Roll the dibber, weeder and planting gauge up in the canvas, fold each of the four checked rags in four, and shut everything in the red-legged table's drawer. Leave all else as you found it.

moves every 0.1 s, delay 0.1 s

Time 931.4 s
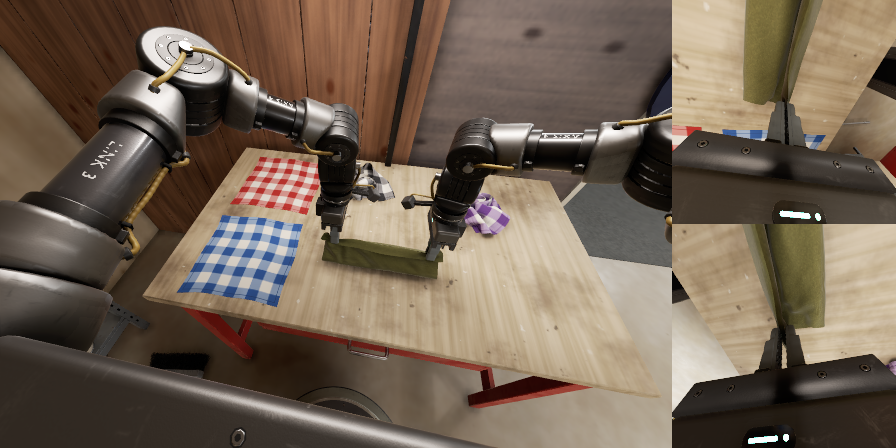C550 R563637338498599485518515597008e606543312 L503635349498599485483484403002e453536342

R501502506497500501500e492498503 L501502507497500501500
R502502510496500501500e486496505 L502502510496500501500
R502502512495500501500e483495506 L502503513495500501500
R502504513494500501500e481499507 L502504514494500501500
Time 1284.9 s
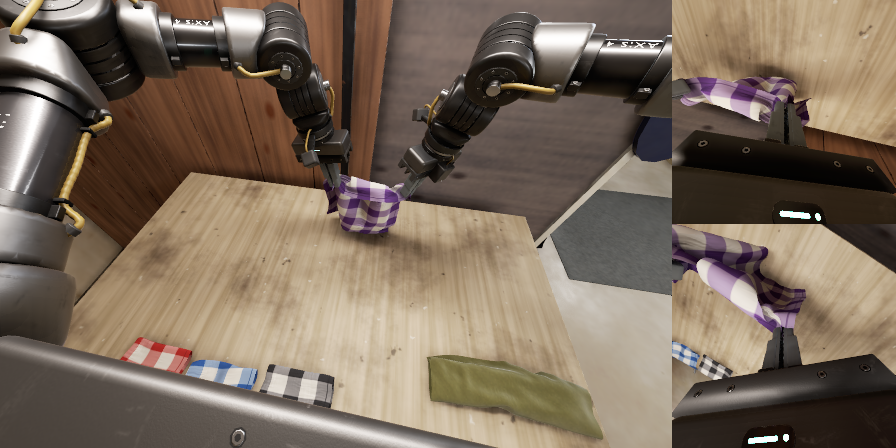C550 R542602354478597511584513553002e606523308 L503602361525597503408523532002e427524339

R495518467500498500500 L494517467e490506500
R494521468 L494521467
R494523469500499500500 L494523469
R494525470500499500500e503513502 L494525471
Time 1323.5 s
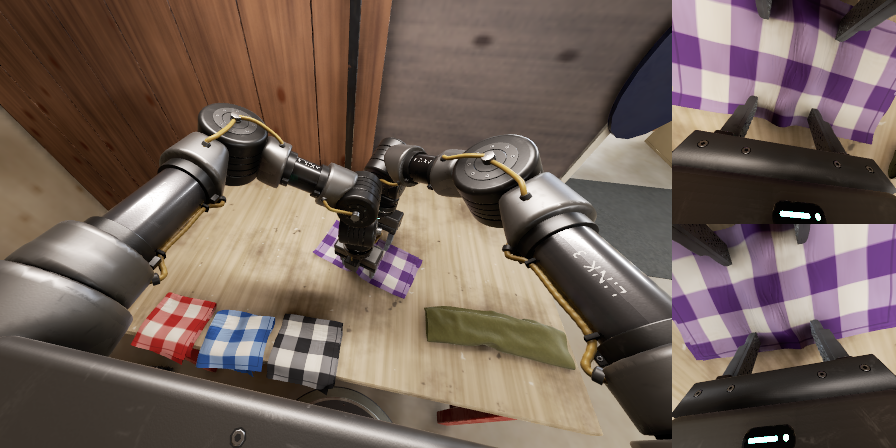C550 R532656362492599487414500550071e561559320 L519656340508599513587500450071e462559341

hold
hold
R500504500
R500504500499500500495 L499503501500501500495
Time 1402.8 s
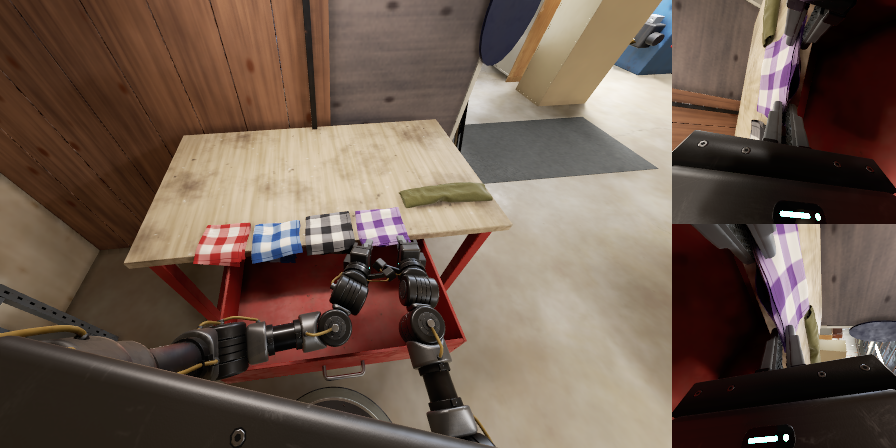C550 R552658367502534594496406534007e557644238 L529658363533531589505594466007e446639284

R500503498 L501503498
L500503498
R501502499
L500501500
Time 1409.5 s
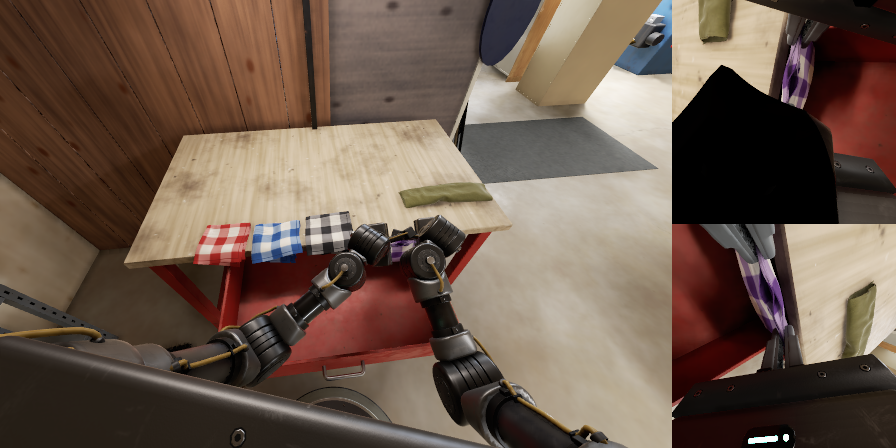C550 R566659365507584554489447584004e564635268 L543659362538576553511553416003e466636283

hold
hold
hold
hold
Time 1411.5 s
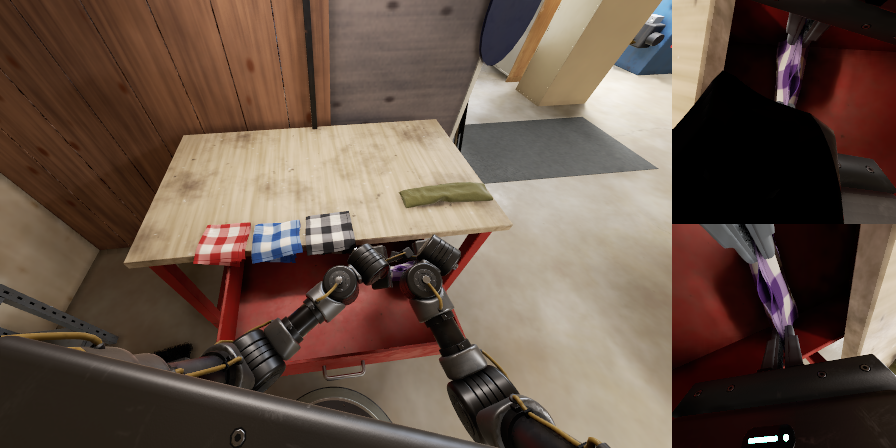C550 R567674350509592538488463592004e571639261 L544675347539584539512537408003e463639276

R501516486495500499500 L501516487495500499500e498501496
R501515486495500499500 L502515486495500500500e499501496
R502515487495500499500 L501514487496500500500e499501495
R502514487495500500500 L502514487495501499500e501502493
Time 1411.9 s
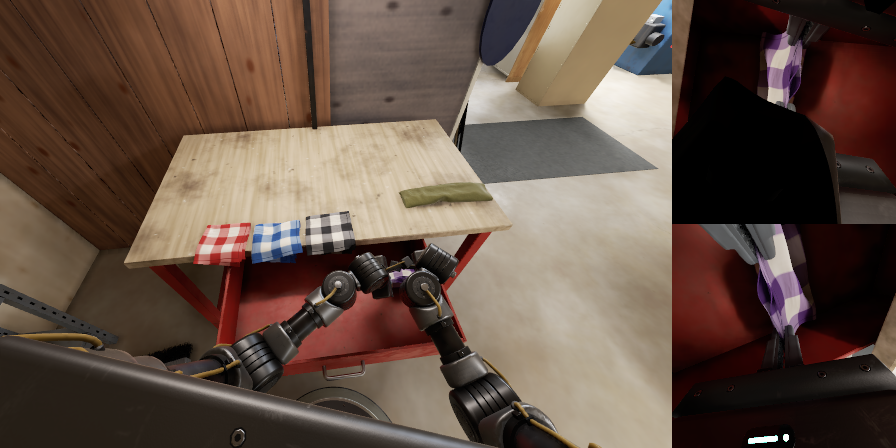C550 R567681345510594532488469594004e571640258 L544681342540586533513531406003e462640275

R502513488496500500500 L502513487496500499500e500501495
R502512488496500500500 L501512488496500500500e498501498
R501511489496500499500 L501511489496500500500e499501498
R501511489496500499500 L501511490496500499500
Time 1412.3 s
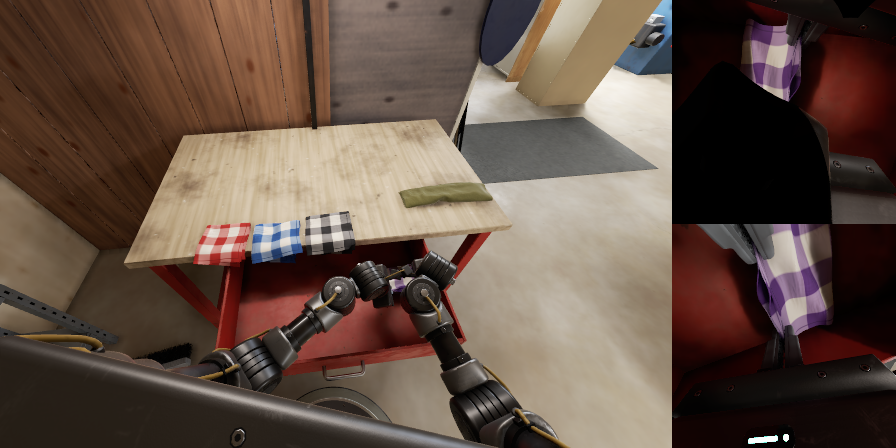C550 R568686340510596526488475596004e571641256 L545686337540587528512526404004e462640274

R502510490 L502510490497500499500
R501508491498500500500 L501508491497500500500
R500505494498500500500 L500505494
R501503497 L500503497
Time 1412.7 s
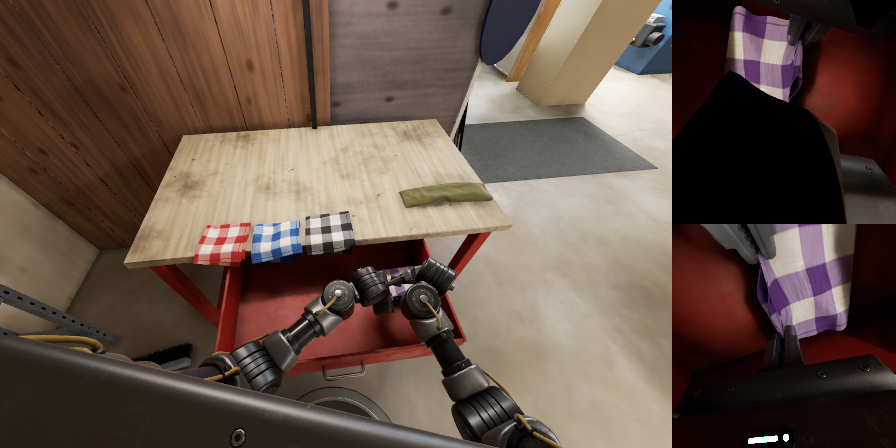C550 R568690336511597523488478597004e571641254 L546690333541588525513521403004e462640272

R501502499 L500502499
hold
hold
hold
hold
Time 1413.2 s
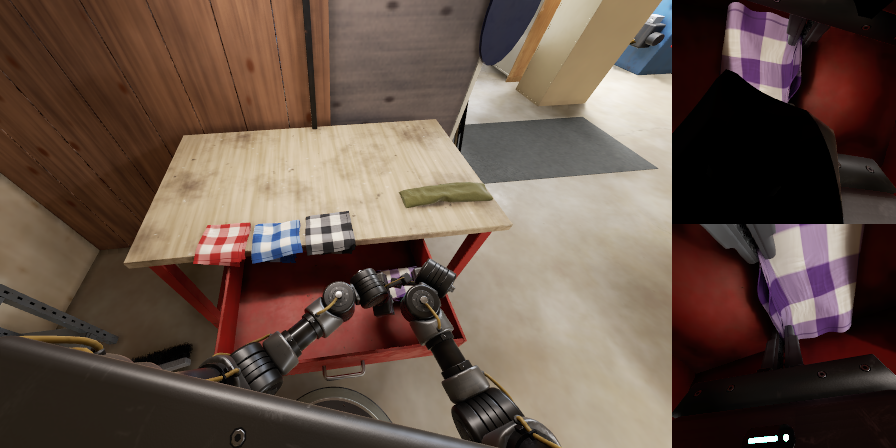C550 R569691335511597522488479597004e571641253 L546691332541588524513521403004e462641271

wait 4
L500500499
R500500499500500500510 L500500499500500500510
R500500498500500500505 L500500498500500500506
R500500497500500500514 L500500497500500500514
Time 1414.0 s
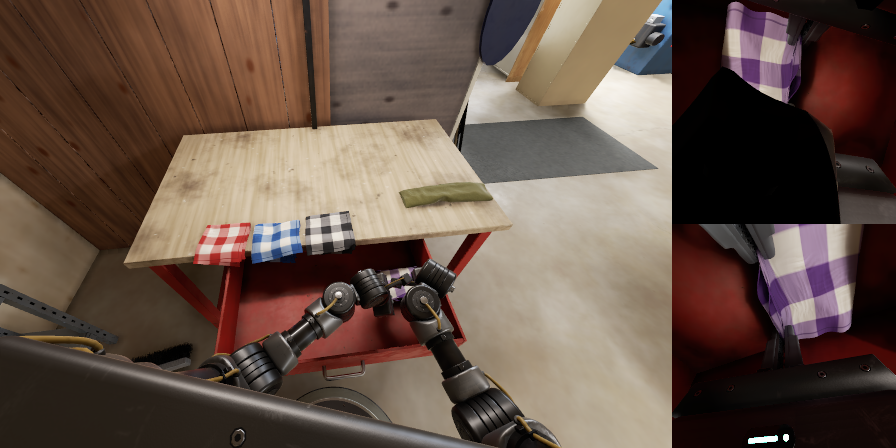C550 R569690335511597523488479597009e571642253 L546691332541588525513521403013e462641271

R501500496 L501500496
R501500496500500500515 L501500496500500500514
R500500496 L501500496
R500500495500500500505 L501500495500500500506
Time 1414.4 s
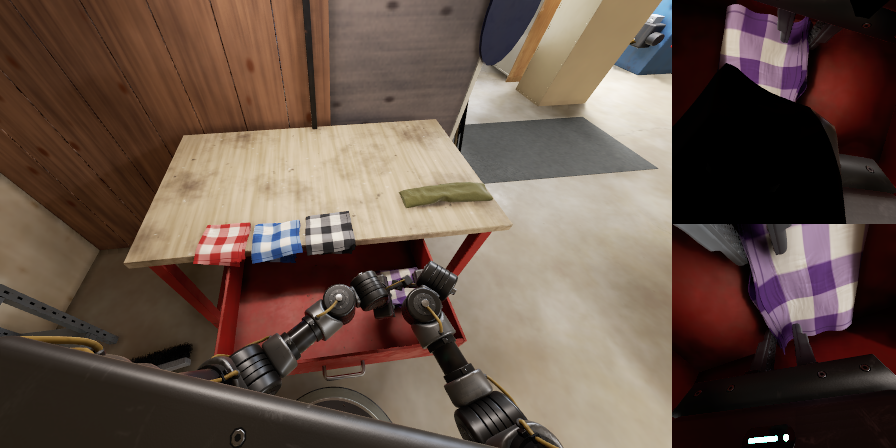C550 R569691334511597523488479597024e573642252 L546691330541588525513521403023e462641271

R500500495 L501500494
R501500494 L500500494
R501500493 L501500493
R501499491 L501499491
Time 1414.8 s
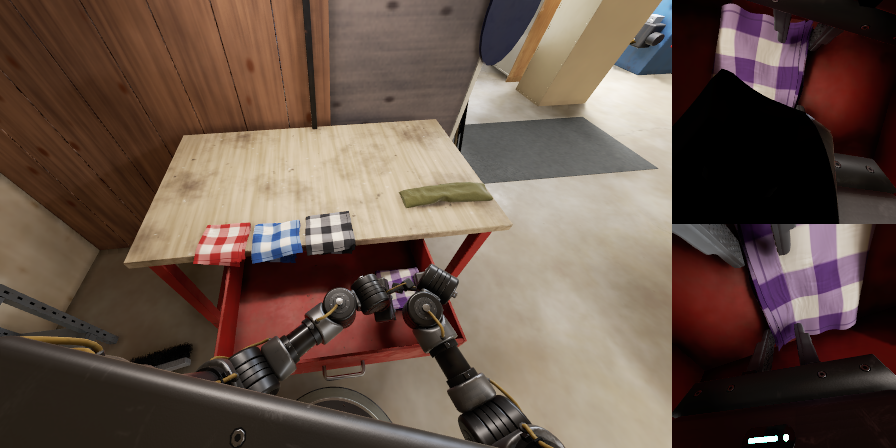C550 R569691331511597523488479597029e575642250 L546691328541588525513521403029e461641269

R501499490 L501499489
R501498489499500500504 L501498489500500500503
R501496490 L501496491
R501493492500500500506 L501493492500500500503
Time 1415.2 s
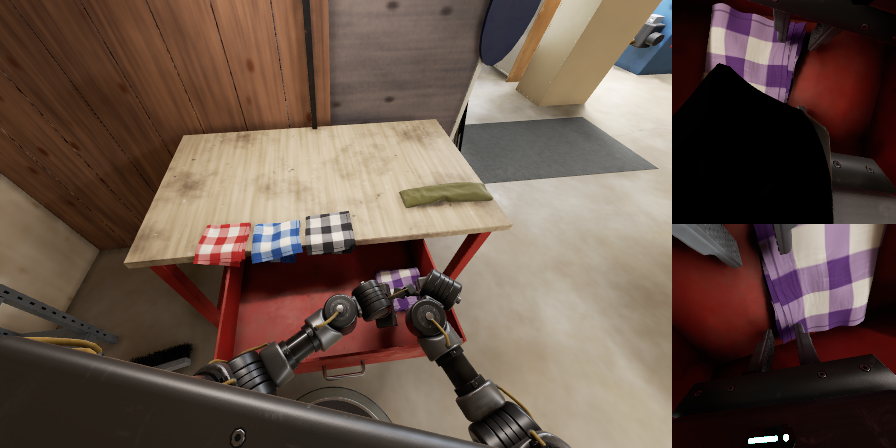C550 R570690327511597522488479597033e580642248 L547690324541588525513521403032e460642268

R501488495501500500500 L500488495
R500483499502500500505e523493509 L500483499501500500504
R498480506504499501500e516493511 L498480507504500500500
R496478514506499503505 L496479514507500501505
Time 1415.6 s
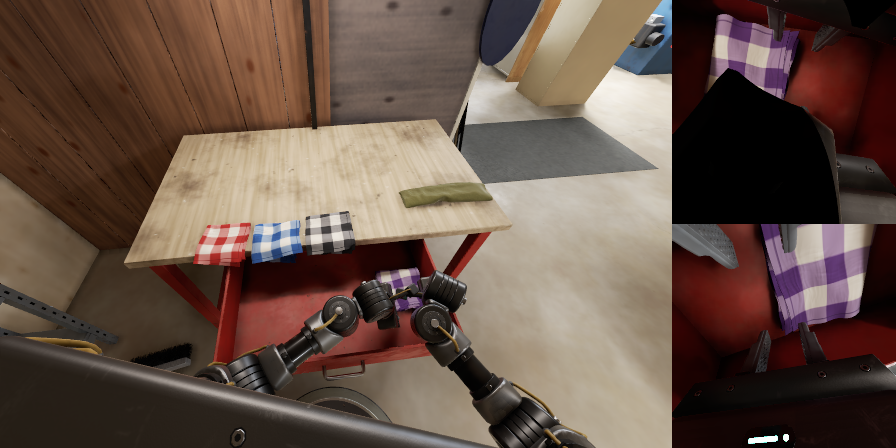C550 R570684327511596525487476596040e588640250 L546684324541587527513524404039e459642268

R495477521508499503500 L494477520509500501500
R494476524510500503504 L494476524510500501505
R494478524510499503500 L494478524510500501500
R495480522509499503500 L494480522510500501500
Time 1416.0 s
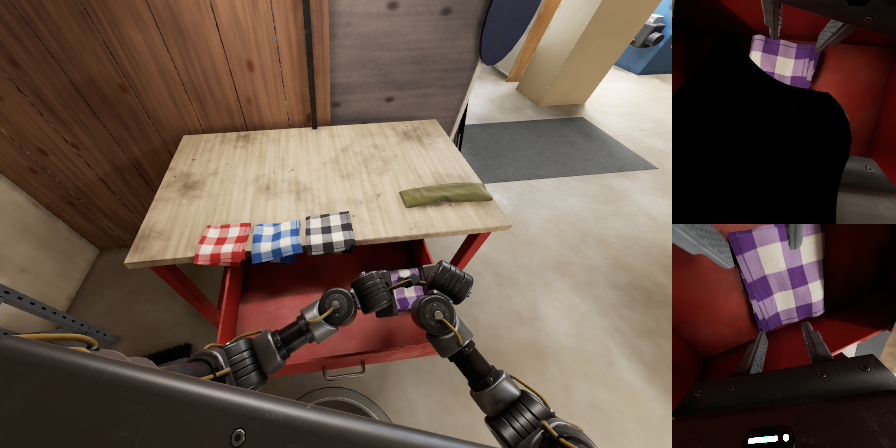C550 R567674336506593537488463592049e583641252 L544674332539584538512537408049e454641277

R496486516507500503500 L496485516507500501500
R498491510505500502500 L497491510505500501500
R500496504 L499495505
R500498501
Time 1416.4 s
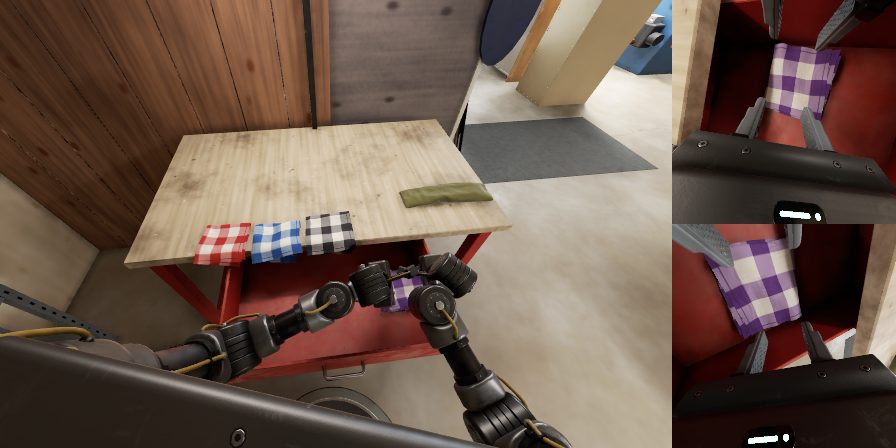C550 R566670341503590544488456589049e576642252 L543670337538581545512544411049e451639284

hold
hold
R500500500
B500500505
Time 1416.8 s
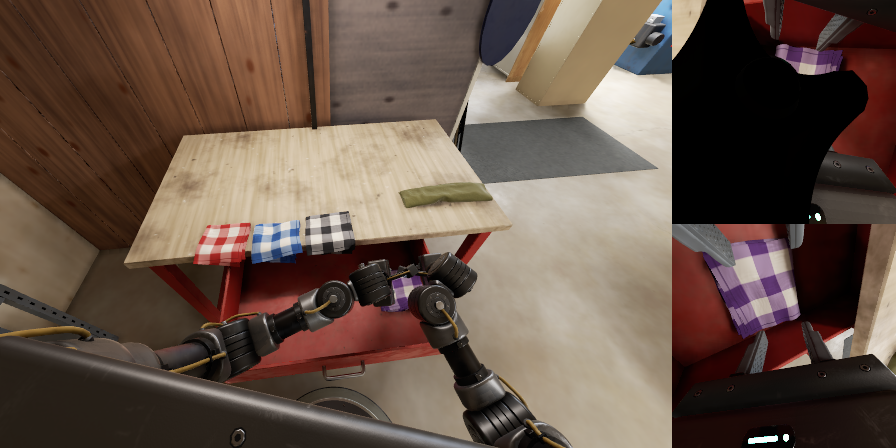C550 R566670341503590544488456589049e576642252 L543670337538581545512544411049e451639284

B500500519
L499500500 B500500537
R498500501 B500500551
B500500555
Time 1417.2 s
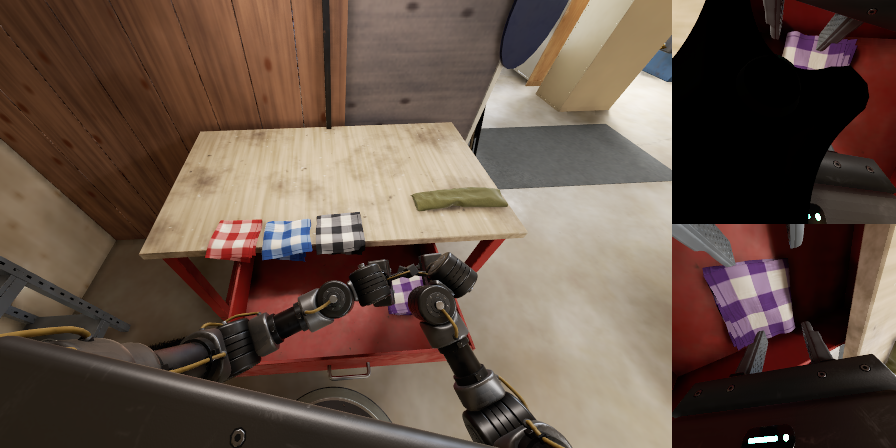C550 R566670341503590544488456589049e576642252 L542670338538581545512544411049e450639284

L499500500 B500500550
B500500537
B500500518
R502500499
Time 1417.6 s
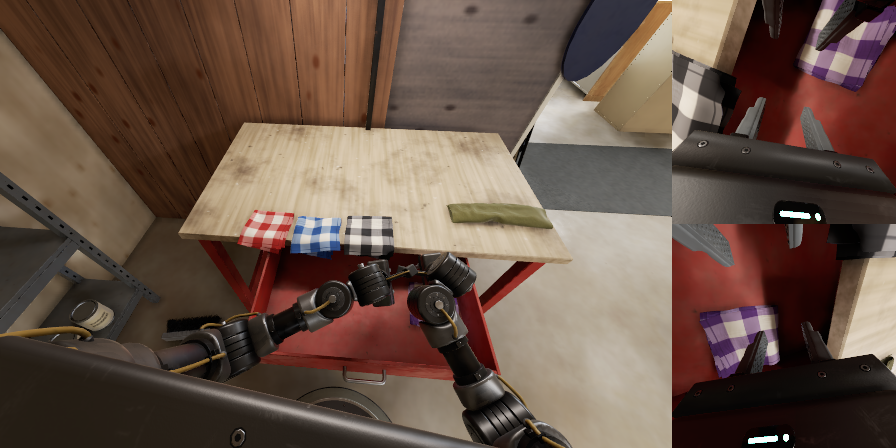C550 R566670341503590544488456589049e576642252 L543670337539581545512544411049e451639283

L502500500
hold
hold
hold
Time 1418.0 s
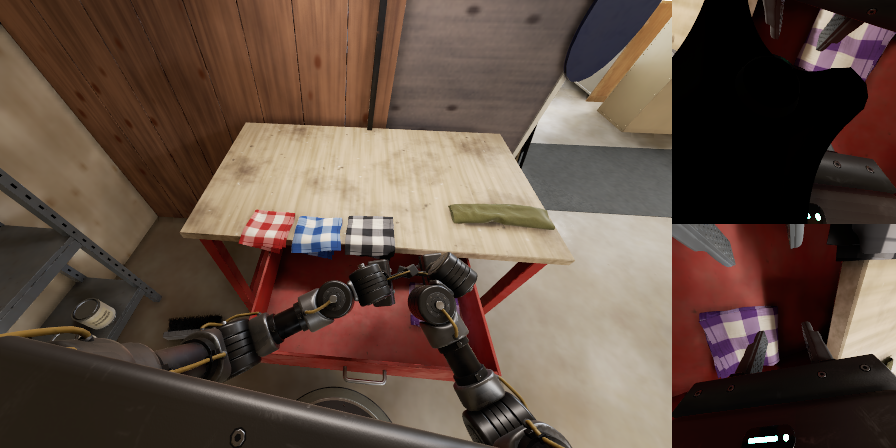C550 R566670341503590544488456589049e576642252 L543670338539581545512544411049e451639284

R499499500501501500500 L499499501501501500500
R498498501503501500505 L498498502503502500504
R496497502507502501500 L496497504506503499500
R494496502509502501500 L495497504508504499500
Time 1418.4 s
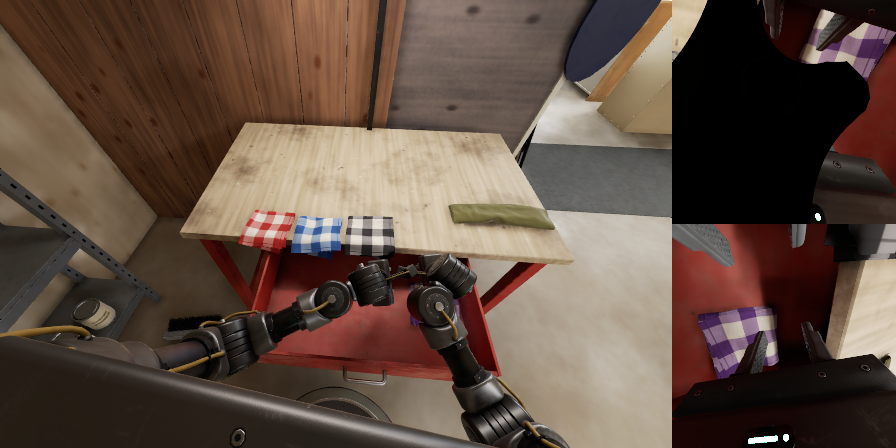C550 R565669341503588548490452587053e571643249 L542669338540579547510548413053e448638286

R496497501506502500500e480504484 L495497503506503499500
Re505502491
Re516502494
R501500500501500500504e511502492 L501500501501501500504
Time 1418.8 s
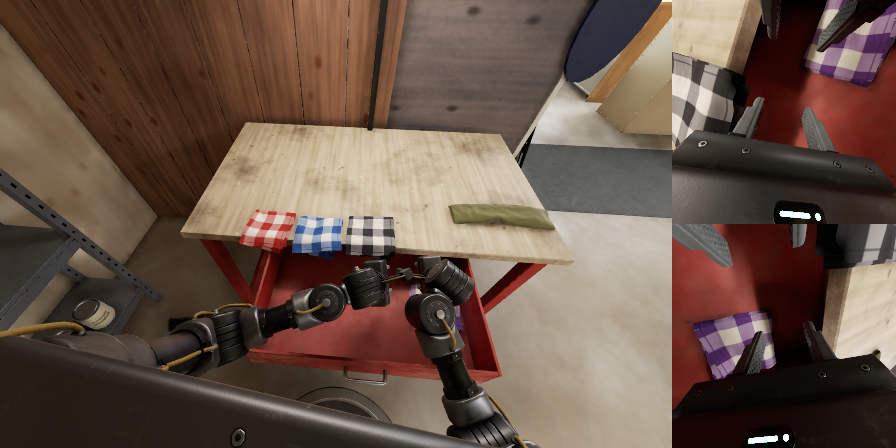C550 R565668342504585553492448585054e569644245 L541668339542576550508552415053e444637289

R496497501506502501500e493503484 L497497504506503500500
R491494503512504502505e471504474 L493494508512505499509
R489492504516504502500e458503469 L491492509515507499500
R490492504517504502504e460501468 L490493509516507499504
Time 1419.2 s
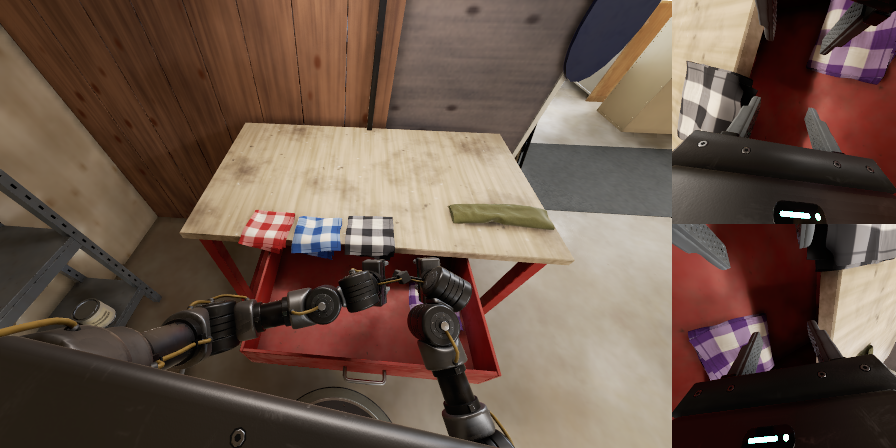C550 R562667343505577564496436577063e561645236 L539666342546568558503564423062e438633297

R491492504517505502500e471499471 L490493509516507500500
R490493504517504502504e482498475 L489493510517506500504
R486494505516503502500e490499479 L486494510516505500500
R483495506515502502503e498500485 L482496510515503500504
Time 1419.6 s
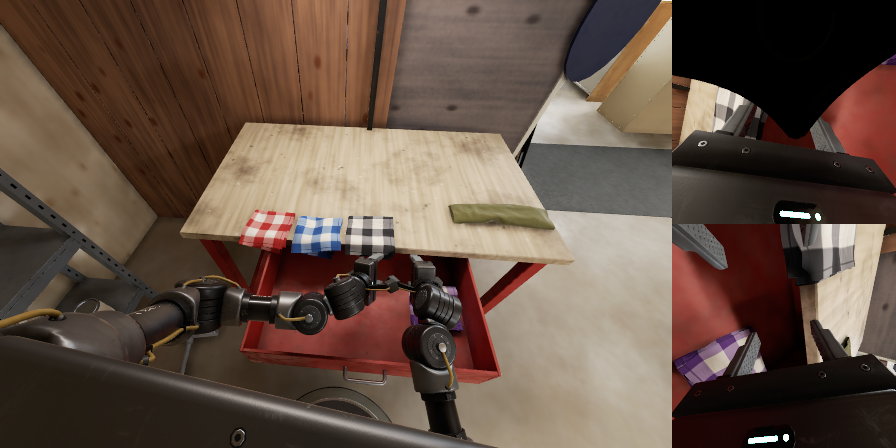C550 R558664345507560579502420560071e552644226 L534664346551553567497580439070e431627304

R478496507513501501500e499500490 L477496510513502500500
R475497508512501500503e500500495 L474498510512501499503
R473499508511501500500e497499499 L472498510511501499500
R474499509510500499503e500500502 L472500509511500499500
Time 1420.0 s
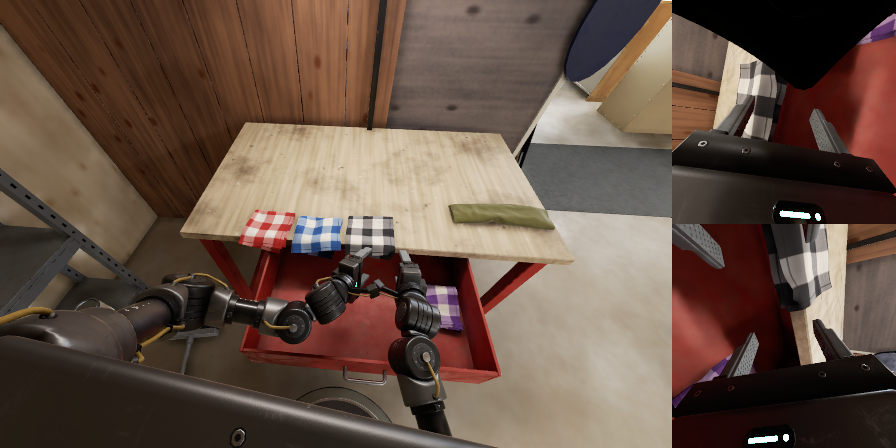C550 R548662348508545589504411545077e552644223 L524662350553540574496589454077e423626304

R476499508509500499500e504501505 L474500507509500499500
R480500506508500499500e507501507 L479500506507500500500
R486500504505500500500 L486499505505500500500
R492499503503499500500 L491500503504500500503
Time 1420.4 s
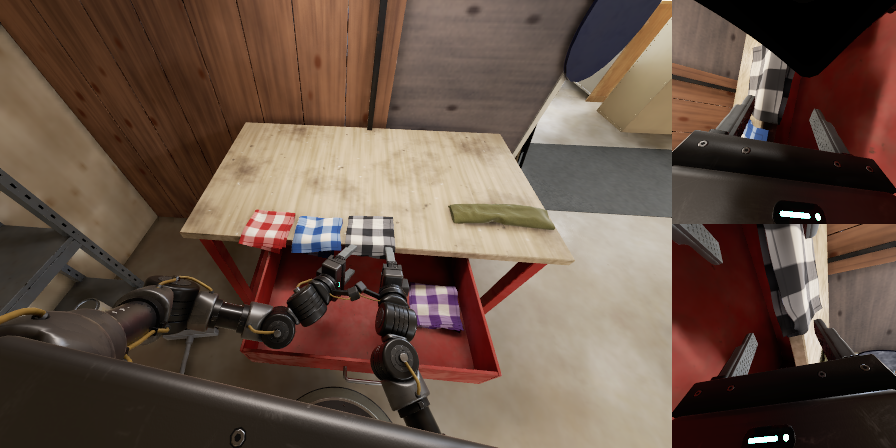C550 R540662350508535593503407535080e553644225 L515662352554532578497593464077e416625302

R496499502 L496500501
hold
R500500500500500500500
L500500500
hold
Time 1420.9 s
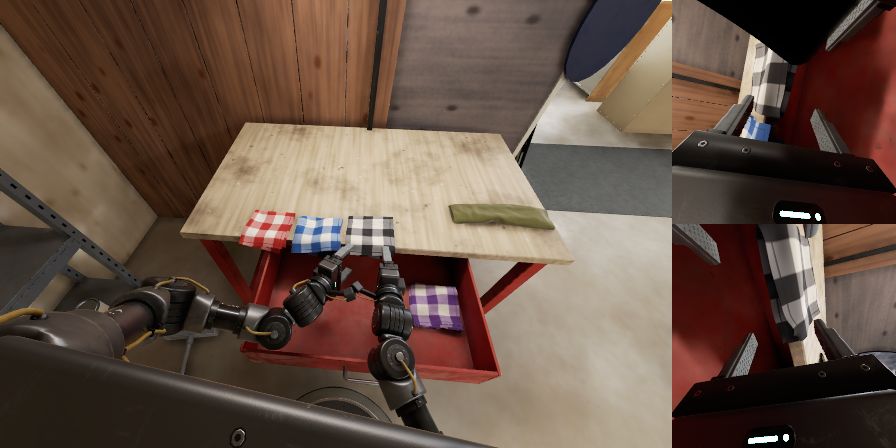C550 R539662351508534594503406534080e553644226 L514662353554530579497594466080e416626302

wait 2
R500500502 L501500503
R500500505 L502499506
R501500509 L503499510
R502499512 L503499513
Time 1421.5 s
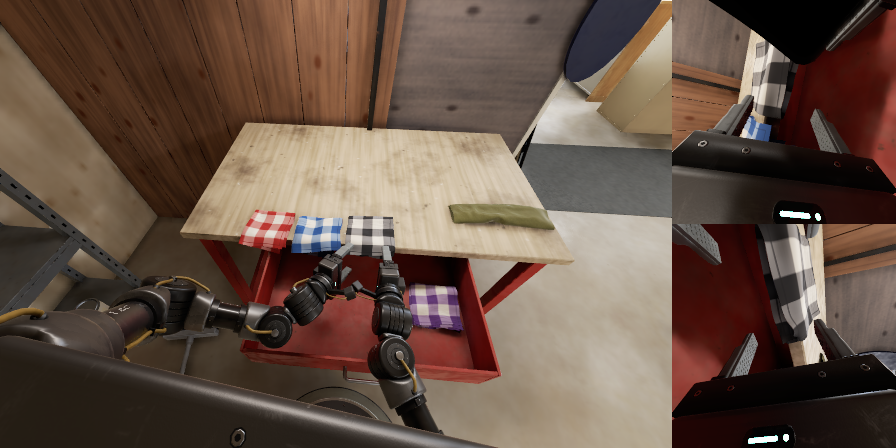C550 R539662352508534594503406534080e553644228 L514662354554530579497594466080e416625303

R502498514 L504499515
R502499515 L505499515
R502500514 L505499515
R502499514 L504498515
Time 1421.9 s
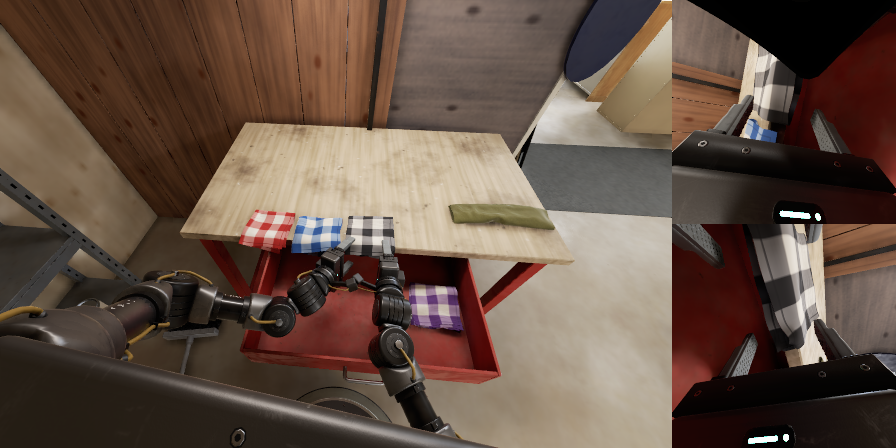C550 R540662358508534594503406534080e553644233 L516662360554530579497594466080e418623306

R501499514 L504499515
R501498514e506499515 L504499514e505494509
R502498511e507500513 L503498512
R502497508500500500497 L502496509500500500497
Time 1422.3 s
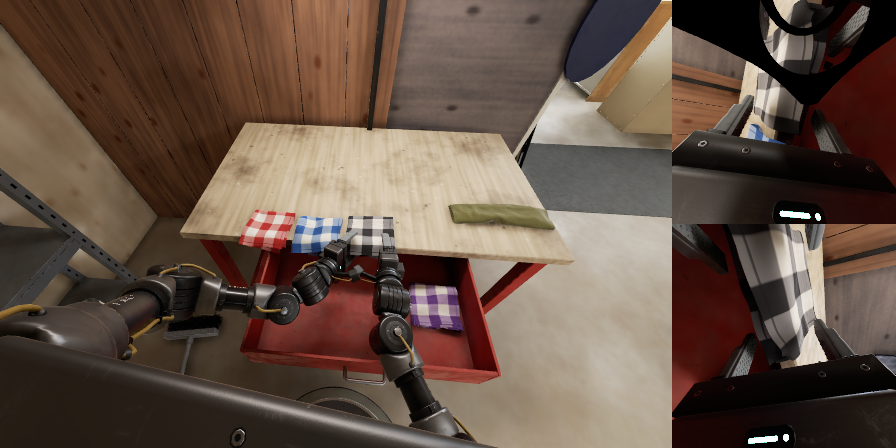C550 R540661364508534594503406534080e555644239 L518661367554530579497594466080e420621309

R501496503500500500497 L501496504
R500494500 L500494500500499500496
R499495498 L499496496
R499497497 L500498494
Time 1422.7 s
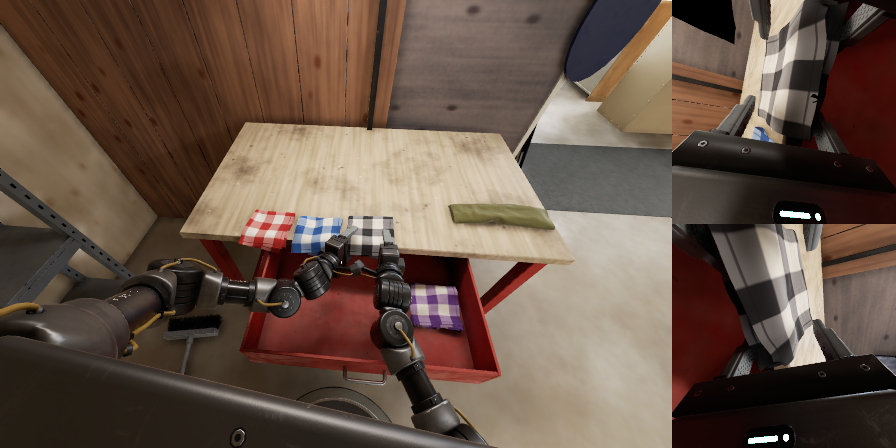C550 R540660365508534594503406534077e555644240 L518660368553530579497594466076e420621309

R500499496 L500499493
R500499496500500500496 L499499493500500500497
R500499496 L499499492
R499498496500500500491 L499499492500500500491
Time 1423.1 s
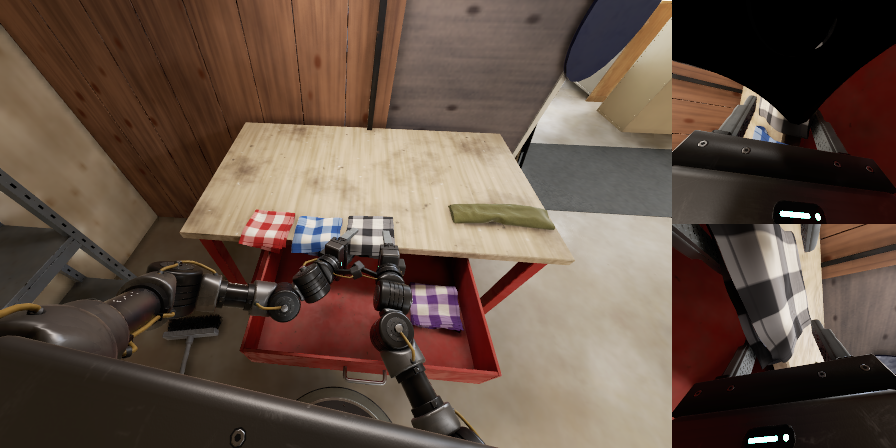C550 R540659363508534594503406534073e555644238 L518659365553530579497594466073e419622308

R500497495 L500497493
R500495494500500500490 L500495495500500500489
R500494493 L500494495
R499494494500500500490 L499494496500500500490
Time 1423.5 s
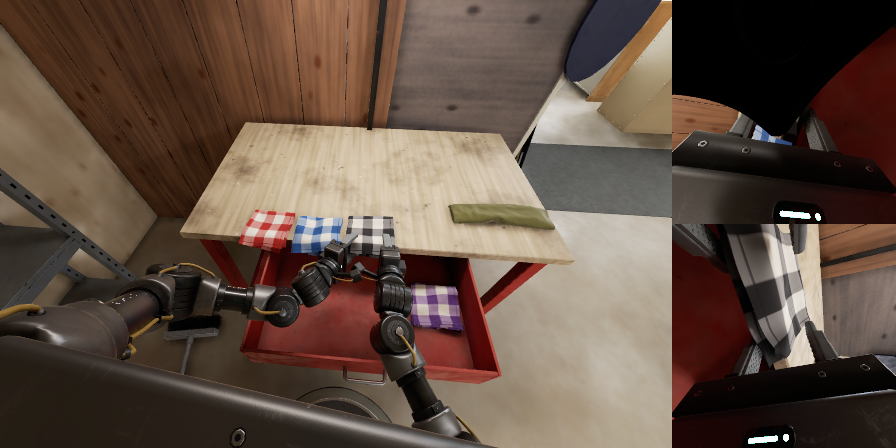C550 R540658361508534594503406534054e554644236 L518658362553530579497594466053e418622308

R499494496 L500494496
R499496497 L500495498
hold
R500499499 L500499500
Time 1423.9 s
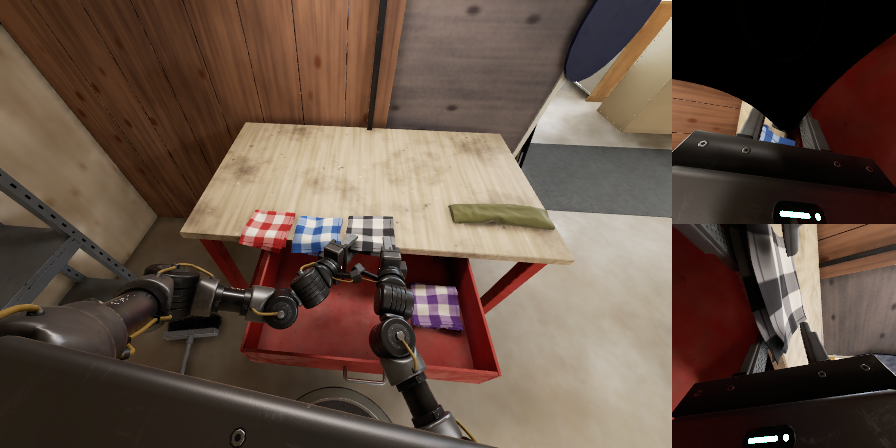C550 R540656360508534594503406534044e554644235 L518656361553531579497594466043e418622308

hold
R500500500500500500496 L500500499500500499496
R500500499
L500499499
hold
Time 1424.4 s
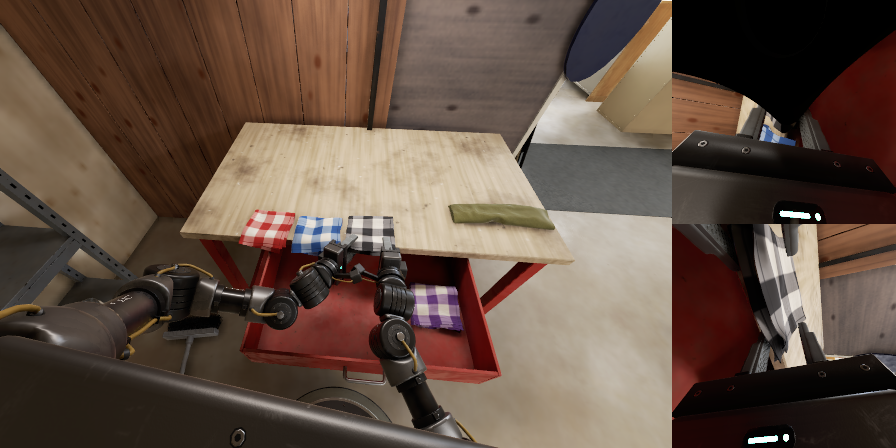C550 R540655359508534594503406534040e554644235 L517656361553530579498594466039e418622307

hold
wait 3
R500500499500500500497 L500501500500500500497
R500501499500500500492 L500501499500500500492
R500502498 L500502498
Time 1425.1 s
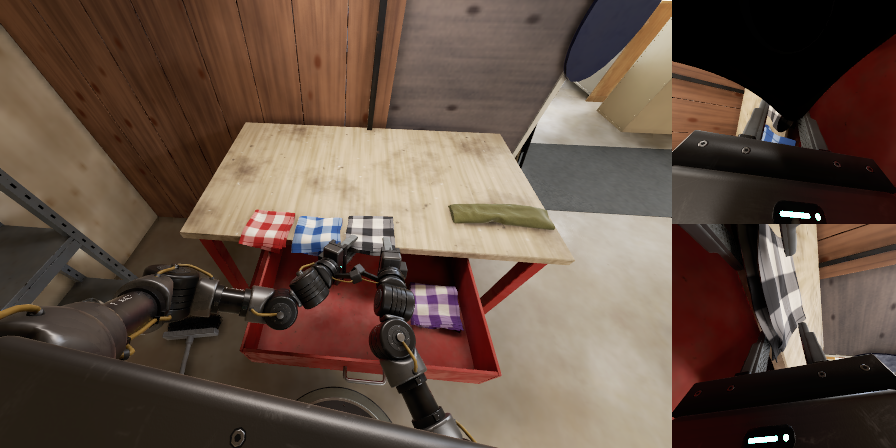C550 R540656359508534594503406534032e554644235 L517656361553530579498594466031e418622307

R500502497500500500494 L500502497500500500494
R500502496 L500503497
R500503497500500500493 L500503497500500500493
R500503498 L500503498
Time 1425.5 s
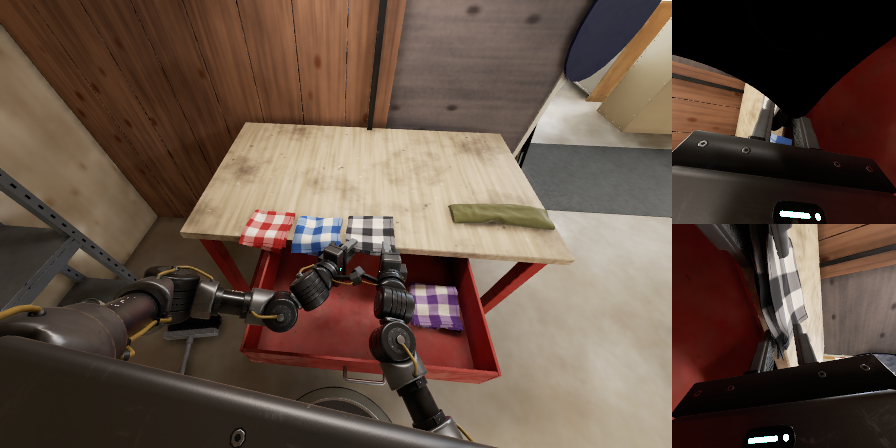C550 R540657358508534594503406534019e554644233 L517657360553530579498594466018e418623306

R500503499500500500493 L500503498500501501493
R500503499500500500494 L500503498
R500503498500500500496 L500503499500500500492
R500503498 L500503498
